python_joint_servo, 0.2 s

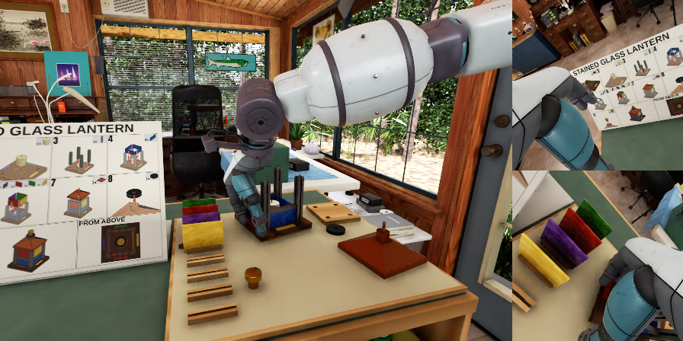R joints -17 133 49 108 82 -67 65, 760 -270 55, -22 -11 -97, 96 -18 -20, 53, tips 21 7 153, 21 108 154, 9 54 93. L joints 143 45 -69 104 78 -99 55, 740 170 347, 0 0 -100, -100 0 0, 119, tips 22 14 152, 30 -130 154, 6 -130 154. Torso joints 285. Base. Camera 319 20 311, 79 -55 -26, -57 -82 0
right.servo_j([-0.304, 2.319, 0.863, 1.882, 1.438, -1.172, 1.143])
right.gripper.move(0.053)
right.move_thumb(0.021, 0.007, 0.153)
right.move_index(0.021, 0.108, 0.154)
right.move_middle(0.009, 0.054, 0.093)
left.servo_j([2.495, 0.792, -1.205, 1.809, 1.360, -1.734, 0.956])
left.gripper.move(0.119)
left.move_thumb(0.022, 0.014, 0.152)
left.move_index(0.030, -0.130, 0.154)
left.move_middle(0.006, -0.130, 0.154)
torso.move(0.285)
base.move(0.000, 0.000, 0.000)

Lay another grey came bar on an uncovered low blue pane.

right.servo_j([-0.265, 2.328, 0.874, 1.868, 1.481, -1.209, 1.121])
right.gripper.move(0.054)
right.move_index(0.017, 0.109, 0.154)
right.move_middle(0.009, 0.054, 0.092)
base.move(0.000, 0.000, 0.001)
